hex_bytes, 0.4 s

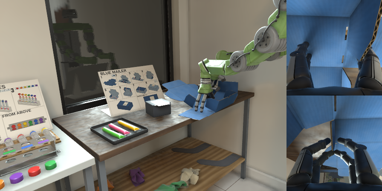R 436 352 1506, -31 90 32, -72 0 -70, 17, tips 18 -16 146, 18 16 147, -18 6 145, -18 -6 144. L 360 411 1275, -1 100 1, -71 0 -70, 126, tips 18 75 146, 18 -74 147, -18 -74 147, -18 74 146. Base. Camera 426, -2 24 97, 100 7 0

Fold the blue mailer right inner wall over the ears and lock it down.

94C8016F17F6753807DE98008008008008008008007E77EC80081C7F58008008008008008001077FF800813800800800800800800800800800800800800
